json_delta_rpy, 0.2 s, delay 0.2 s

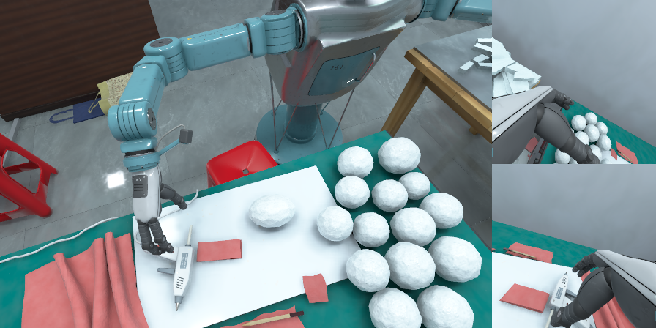R 551 -633 141, 23 21 -95, 86 -50 10, 83, tips 15 -3 125, 21 95 125, 4 96 125. L 569 73 363, 28 -88 -38, -86 -41 30, 96, tips 15 12 123, 21 -106 124, 4 -106 125. Camera 807 -550 677, -54 17 -83, 34 94 -3

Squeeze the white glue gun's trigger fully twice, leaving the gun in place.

{"right": {"position": {"x": 1.4, "y": -20.3, "z": -8.0}, "rotation": {"roll": 3.7, "pitch": -0.1, "yaw": -0.2}, "grip": 0.79, "thumb": {"thumb_x": 0.0, "thumb_y": -1.2, "thumb_z": -0.7}, "index": {"index_x": -0.1, "index_y": 0.8, "index_z": -0.7}, "middle": {"middle_x": 0.0, "middle_y": 0.4, "middle_z": -0.1}}}
